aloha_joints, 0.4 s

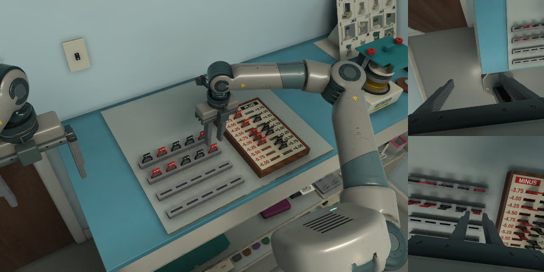R joints 110 35 -102 99 -74 88 -117, 608 -178 91, 0 0 -100, -1 -100 0, 36. L joints 151 45 -122 97 -49 101 -136, 501 319 328, 0 0 -100, 0 -100 0, 128. Torso joints 618. Base. Camera 21 271 917, 55 -38 -74, -52 -85 5
[2.629, 0.792, -2.132, 1.693, -0.864, 1.758, -2.381, 1.00, 1.927, 0.615, -1.774, 1.733, -1.289, 1.529, -2.046, 0.28, 0.618, 0.000, 0.000, 0.000]

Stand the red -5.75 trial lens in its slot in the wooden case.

[2.629, 0.792, -2.132, 1.692, -0.864, 1.758, -2.381, 1.00, 1.900, 0.625, -1.784, 1.750, -1.315, 1.505, -2.040, 0.28, 0.618, 0.000, 0.000, 0.000]
